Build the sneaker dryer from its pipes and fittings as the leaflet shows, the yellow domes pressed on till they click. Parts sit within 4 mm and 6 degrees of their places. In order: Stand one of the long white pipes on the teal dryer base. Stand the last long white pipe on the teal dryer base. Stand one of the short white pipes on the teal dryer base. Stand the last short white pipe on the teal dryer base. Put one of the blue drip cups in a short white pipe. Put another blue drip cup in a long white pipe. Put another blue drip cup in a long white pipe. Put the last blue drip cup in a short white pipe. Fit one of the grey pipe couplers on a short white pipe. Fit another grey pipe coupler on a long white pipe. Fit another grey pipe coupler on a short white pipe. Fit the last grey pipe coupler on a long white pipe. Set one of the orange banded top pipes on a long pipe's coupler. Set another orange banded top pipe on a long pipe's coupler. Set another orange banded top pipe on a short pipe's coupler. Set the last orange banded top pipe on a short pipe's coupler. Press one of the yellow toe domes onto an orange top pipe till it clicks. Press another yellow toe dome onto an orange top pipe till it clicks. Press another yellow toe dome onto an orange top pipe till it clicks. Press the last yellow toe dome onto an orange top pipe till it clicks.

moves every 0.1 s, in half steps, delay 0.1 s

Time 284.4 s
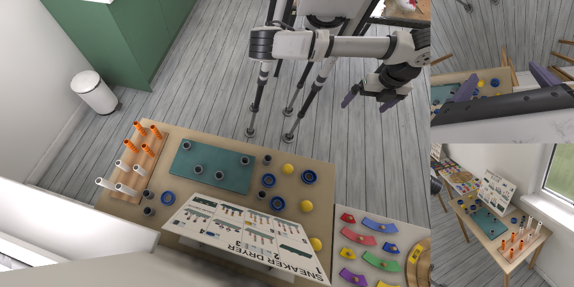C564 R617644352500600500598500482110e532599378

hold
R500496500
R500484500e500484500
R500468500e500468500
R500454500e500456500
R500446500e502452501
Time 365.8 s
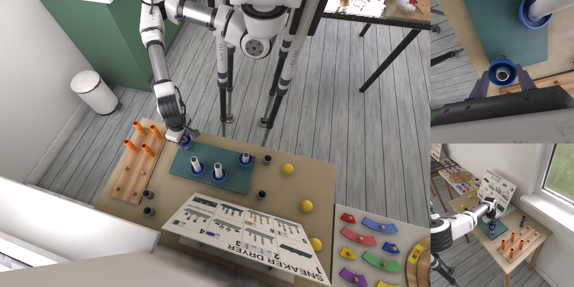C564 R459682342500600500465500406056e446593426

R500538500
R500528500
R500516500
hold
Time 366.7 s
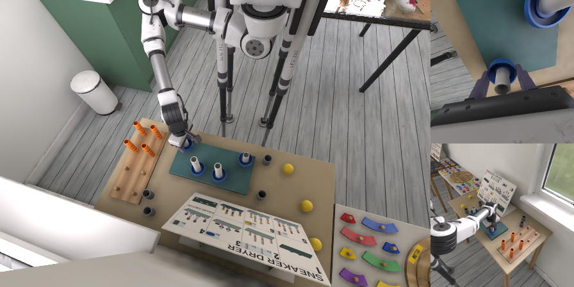C564 R459690342500600500465500406064e444598425

hold
hold
hold
hold
R500474500
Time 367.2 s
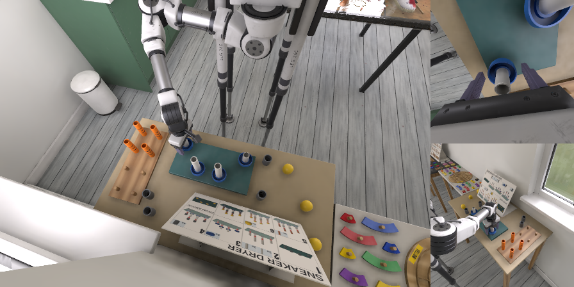C564 R459690342500600500465500406080e444598425

R498446496
R490416486
R480410472500500500476
R460428448
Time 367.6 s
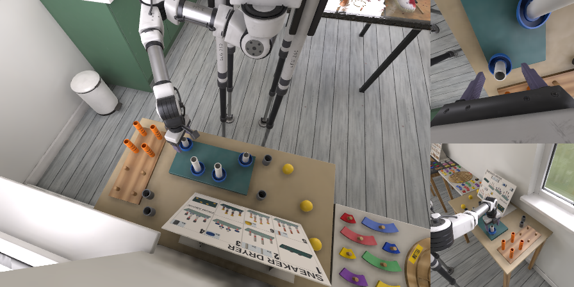C564 R458678340500600500465500406080e446592425

R445460423
R437494411
R435518410
R437532411
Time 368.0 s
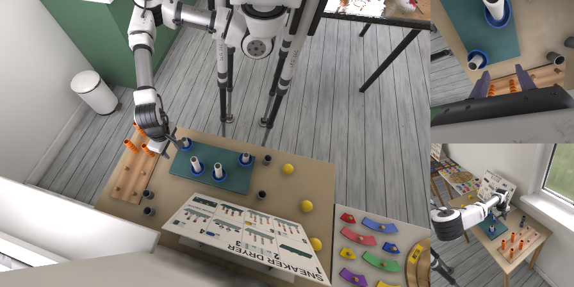C564 R446672323500600500465500406056e443591411

R437538411
R435538410
R436540412
R437538413
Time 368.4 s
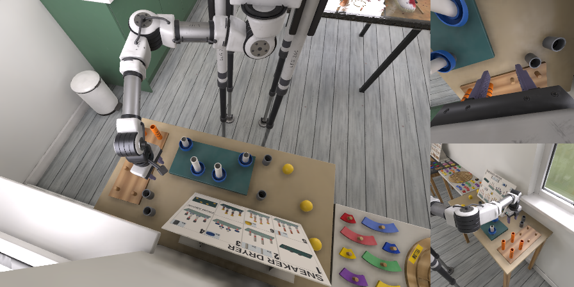C564 R435679307501600500465501406056e442598397

R440536420
R453530436
R467522455
R484512477
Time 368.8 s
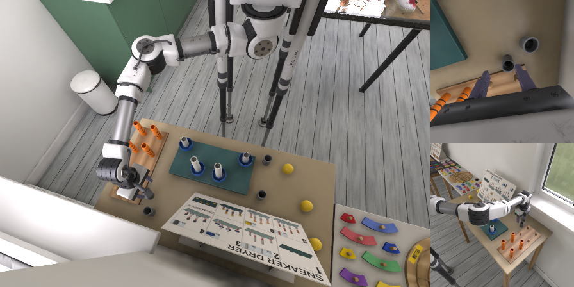C564 R424685291501600500465501406056e444607377

R493504493
hold
hold
hold
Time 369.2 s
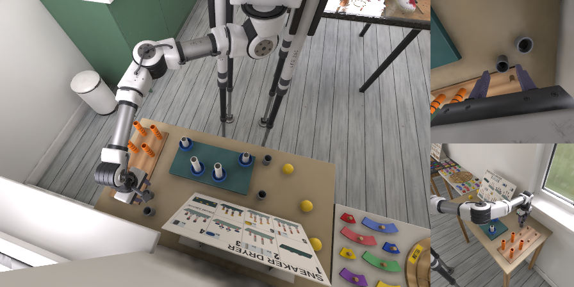C564 R423686290500600500465500406056e444608376

R498524499
R497548501
R499562502
R499558502502500501479
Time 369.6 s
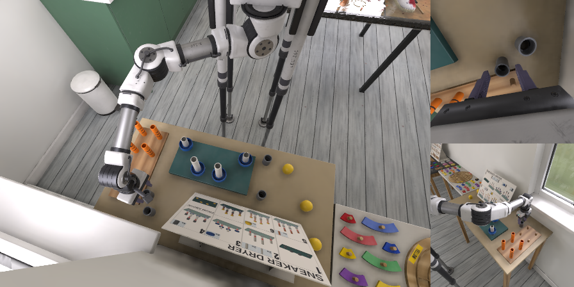C564 R422693290500600500465500406056e444612375

R500546500
R500534500
R500518500
hold
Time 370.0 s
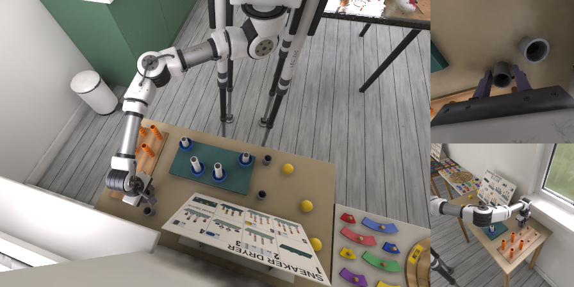C564 R423701290500600501465501406037e445615374

hold
R500500500500500500484
hold
hold
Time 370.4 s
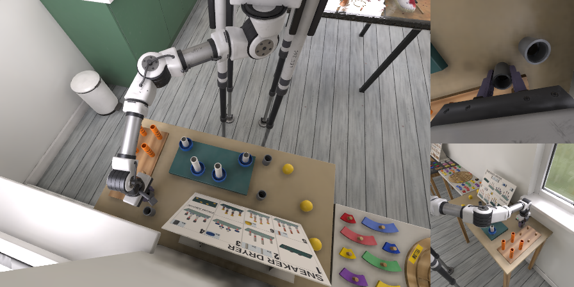C564 R423701290500600500465500406033e445616374

hold
hold
hold
R499502502
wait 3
R504482508500502500500
R512462518500508500500
R527448542498516499500
R544448565500524500500
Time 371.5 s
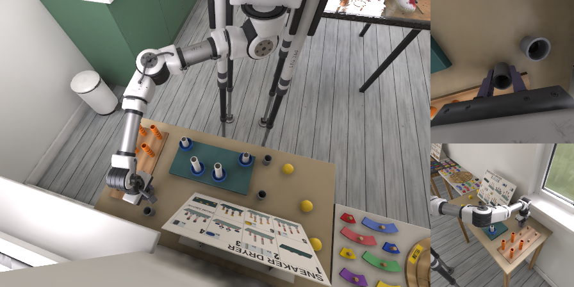C564 R423697292500600500463500407033e444613377

R551450579500528500500
R553450580501530498500
R554450581501530498500
R556448579501532498500
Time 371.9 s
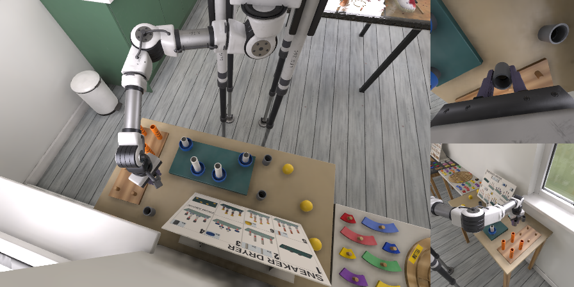C564 R433687306499600500447499415033e441603393

R554448581501532498500e507458584
R554450581501530498500e513456583
R554450581501530498500
R554452581501530498500
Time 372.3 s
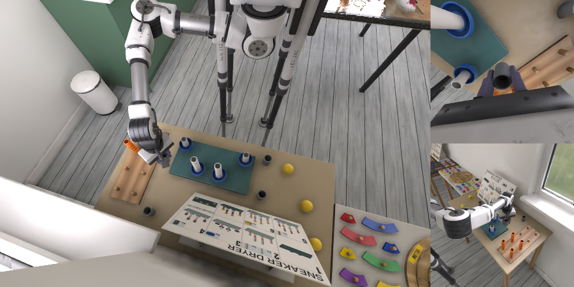C564 R443677323499600500430499428033e443593410

R553460580501530498500
R552470575500530500500
R541482561500524500500
R529490543501516498500e514502545
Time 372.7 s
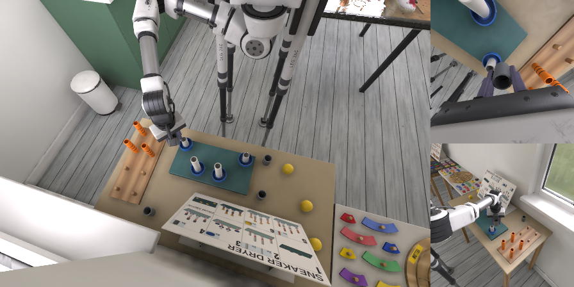C564 R455668340499600500416499446033e449582428

R515496522501508498500e503516528
Re499512509
R500500500
hold
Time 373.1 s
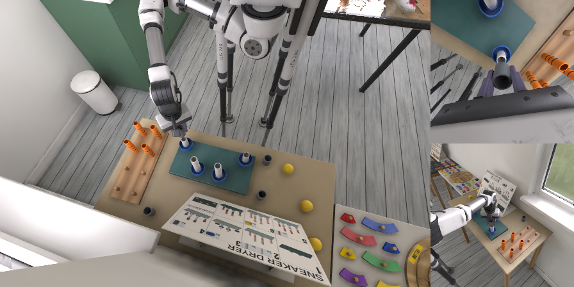C564 R458668344500600500413500451033e450584431

hold
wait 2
R503508495
R505516489
R506520487
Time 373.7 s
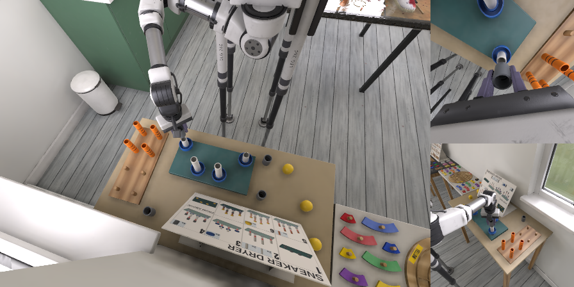C564 R458669344499600500413500451033e449584431

R504520491
R503522495
R501526498
R500528500
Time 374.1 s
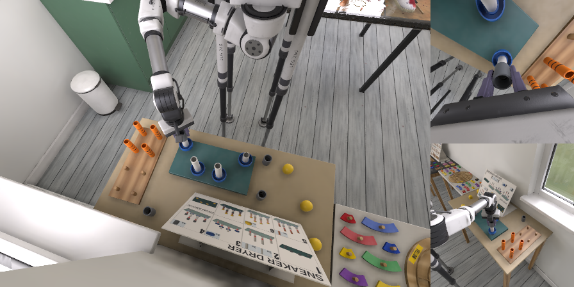C564 R459674342500600500413500451033e447587427

R500530500
R500530500
R500526500
R500516500
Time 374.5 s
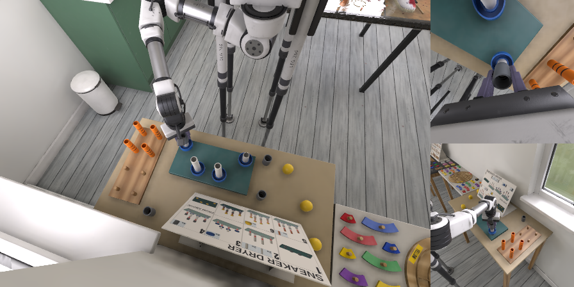C564 R459679342500600500413500451033e447590426

hold
hold
R500504500500500500523
R500502500
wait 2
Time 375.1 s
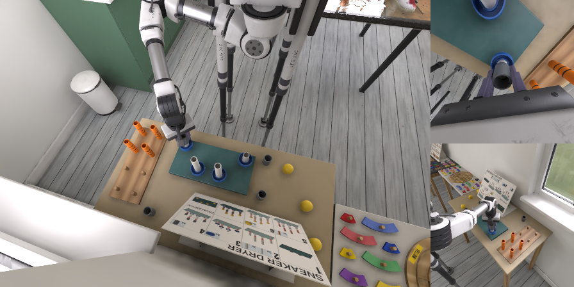C564 R459680342500600500413500451033e446591426

hold
hold
hold
R500472500
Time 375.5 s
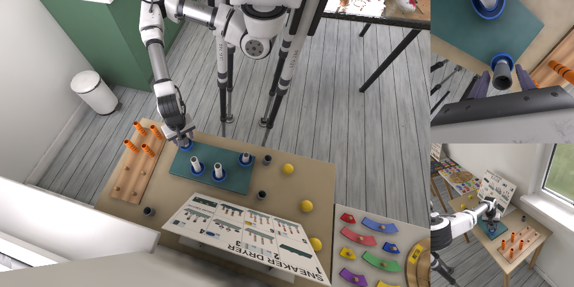C564 R459680342500600500413500451056e446591426

R498442499
R495412489498502499500
R489404476495504497500
R474428445487508494500
